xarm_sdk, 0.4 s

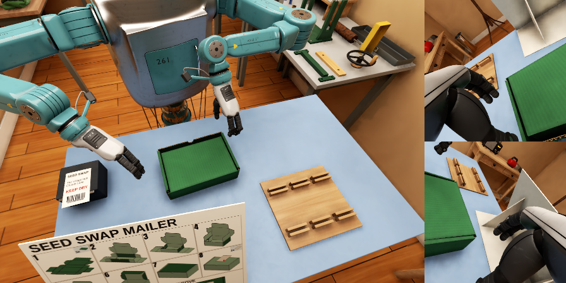R 454 -282 182, 8 9 -99, 86 50 11, 86, tips 15 -4 124, 21 96 125, 4 98 126. L 452 30 167, -5 -2 -100, -99 -8 5, 64, tips 15 -7 124, 21 -86 125, 4 -86 126. Base. Camera 796 -207 667, -50 28 -82, 49 87 0
right.set_servo_cartesian([453.8, -281.7, 182.4, 173.5, -2.4, 120.2])
right.set_gripper_position(760)
right.move_thumb(15.1, -3.7, 124.3)
right.move_index(20.8, 96.4, 125.3)
right.move_middle(3.9, 98.0, 125.6)
left.set_servo_cartesian([451.6, 30.1, 166.6, 176.9, -0.7, -85.1])
left.set_gripper_position(567)
left.move_thumb(15.0, -7.2, 124.2)
left.move_index(20.8, -86.0, 125.0)
left.move_middle(4.4, -86.4, 125.7)
base.move(0.0, 0.0, 0.0)

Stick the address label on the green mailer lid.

right.set_servo_cartesian([454.6, -361.5, 186.7, 198.1, -6.7, 101.8])
right.set_gripper_position(551)
right.move_thumb(15.2, 9.3, 124.2)
right.move_index(20.8, 86.7, 125.3)
right.move_middle(3.9, 84.6, 125.6)
left.set_servo_cartesian([455.5, 142.9, 173.9, 184.1, -1.8, -104.5])
left.move_thumb(15.0, -7.1, 124.2)
left.move_index(21.0, -85.7, 124.8)
left.move_middle(4.4, -86.6, 125.7)
base.move(0.0, -0.1, 0.0)
